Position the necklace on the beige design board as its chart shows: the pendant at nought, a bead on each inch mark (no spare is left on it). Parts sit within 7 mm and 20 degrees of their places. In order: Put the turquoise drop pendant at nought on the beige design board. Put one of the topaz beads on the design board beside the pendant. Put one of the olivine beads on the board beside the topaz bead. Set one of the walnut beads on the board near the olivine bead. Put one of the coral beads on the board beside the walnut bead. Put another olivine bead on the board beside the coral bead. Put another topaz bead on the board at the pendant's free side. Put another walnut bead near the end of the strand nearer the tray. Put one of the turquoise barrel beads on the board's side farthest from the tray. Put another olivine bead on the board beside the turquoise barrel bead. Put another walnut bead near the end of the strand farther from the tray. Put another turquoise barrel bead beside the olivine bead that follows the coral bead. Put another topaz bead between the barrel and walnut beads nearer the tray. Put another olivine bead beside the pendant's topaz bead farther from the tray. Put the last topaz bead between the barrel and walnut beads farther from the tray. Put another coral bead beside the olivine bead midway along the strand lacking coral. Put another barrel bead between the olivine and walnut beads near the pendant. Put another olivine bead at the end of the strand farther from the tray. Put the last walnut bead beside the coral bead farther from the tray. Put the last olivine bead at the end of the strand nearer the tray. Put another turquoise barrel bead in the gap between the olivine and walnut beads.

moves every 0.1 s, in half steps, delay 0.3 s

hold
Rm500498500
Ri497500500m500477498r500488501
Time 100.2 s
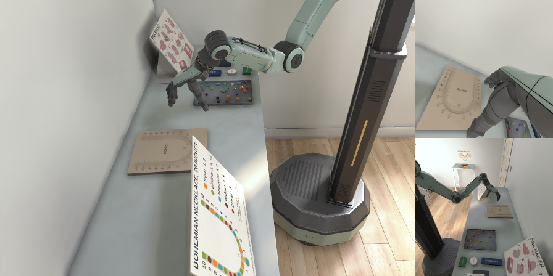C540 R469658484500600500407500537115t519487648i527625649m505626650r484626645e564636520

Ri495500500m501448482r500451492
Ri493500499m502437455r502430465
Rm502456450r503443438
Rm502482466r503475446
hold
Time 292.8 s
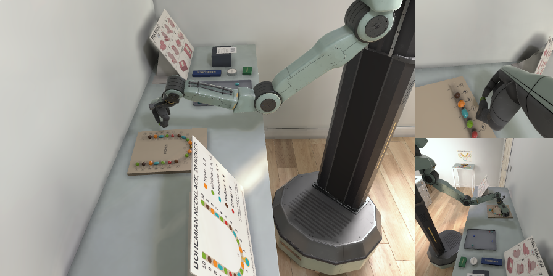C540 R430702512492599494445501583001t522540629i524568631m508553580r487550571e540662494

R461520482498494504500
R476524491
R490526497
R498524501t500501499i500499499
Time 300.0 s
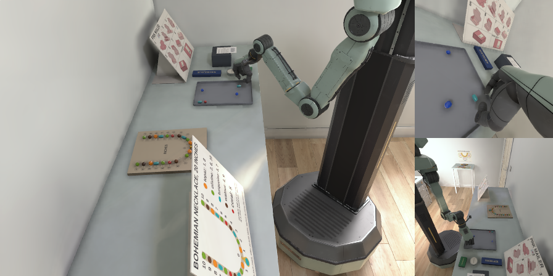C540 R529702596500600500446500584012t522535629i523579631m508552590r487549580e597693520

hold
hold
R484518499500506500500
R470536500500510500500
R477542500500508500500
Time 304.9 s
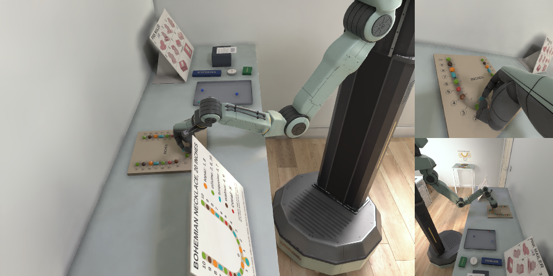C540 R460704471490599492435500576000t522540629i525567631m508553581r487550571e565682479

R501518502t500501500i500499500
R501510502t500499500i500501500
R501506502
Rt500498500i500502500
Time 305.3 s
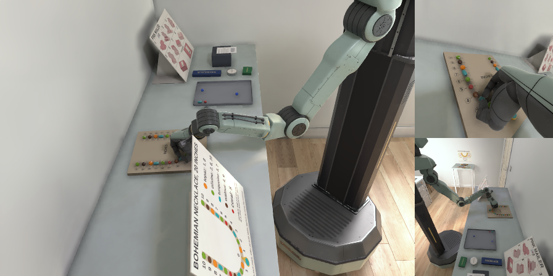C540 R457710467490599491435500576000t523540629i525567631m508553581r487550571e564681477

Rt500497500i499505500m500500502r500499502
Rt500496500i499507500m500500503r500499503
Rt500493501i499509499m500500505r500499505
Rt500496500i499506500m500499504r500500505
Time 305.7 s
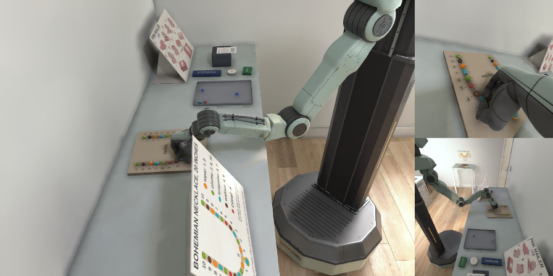C540 R458711467489599491435500576002t522539629i525569631m508553581r487550571e564681477

Rt500499500m500500505r500500504
R500498500r500500503
R500490500t500501500
R500482500t500499500i500502500m500500501
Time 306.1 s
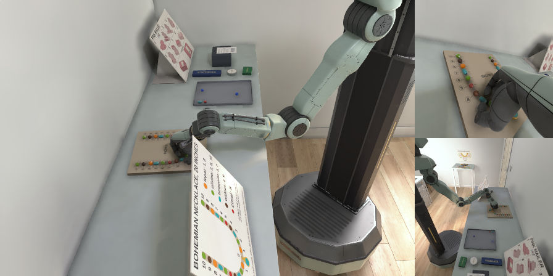C540 R458711467489599491435500576013t522533629i523578631m508552586r487549577e565681477

R500468503500498500500t500495500i499505500
R501454504t500492500i499508500
R504442515500494497500t500490501i499510500
R508434527504490495500t496489507i498510506
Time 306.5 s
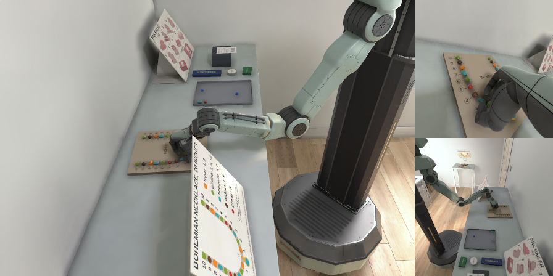C540 R458708467489599491435500576013t522533629i523579631m508552589r487549579e564681477

R512430539505488494500t496491510i498508509
R513432548505484494500i498505507
R514436555507482492500t500498503i499502503
R516440558508482494500
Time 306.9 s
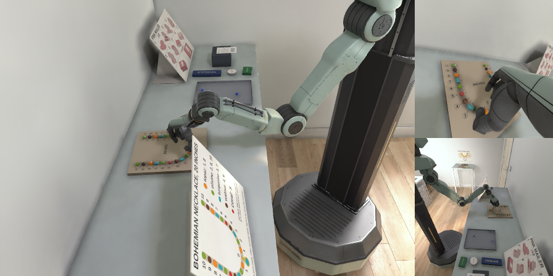C540 R459694471492599492431500572032t520521634i521592635m508552589r487549579e561679478

R515450554508482494500
R515462546506484495500t501499500
R511476534505488496500t500499500
R505486524503492498500
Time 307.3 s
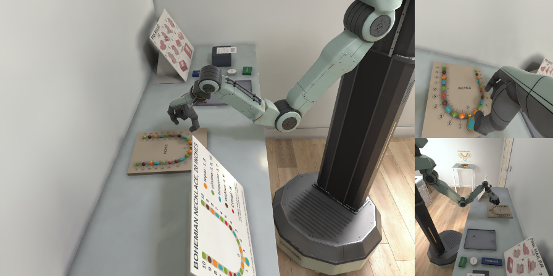C540 R463680484497600496421500562037t519517639i520596640m508552589r487549579e557677483

R503494510
R501498502502500499500
R500500500
hold
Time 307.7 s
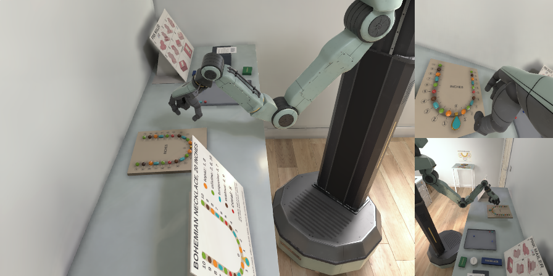C540 R465676491499600499416500555038t520516639i520596640m508552589r487549579e556677487

hold
hold
hold
hold
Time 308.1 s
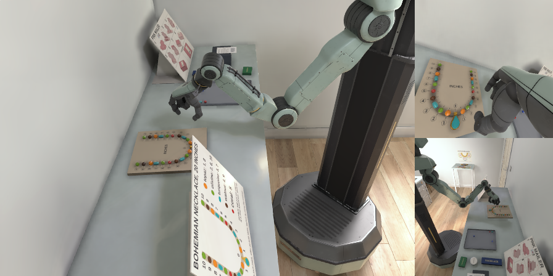C540 R465676491500600500416500555038t519516639i520596640m508552589r487549579e556676487

hold
hold
hold
hold
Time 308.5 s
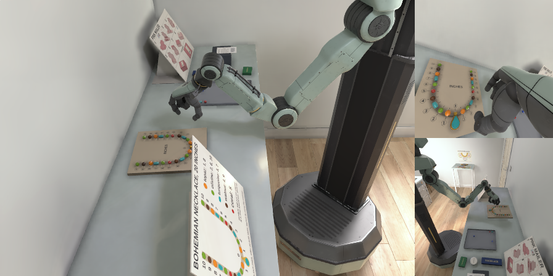C540 R465676491500600500416500555038t519516639i520596640m508552589r487549579e556676487

hold
hold
hold
hold
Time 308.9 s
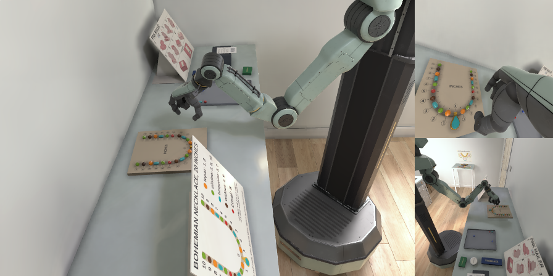C540 R465676491500600500417500555038t519516639i520596640m508552589r487549579e556676487

done
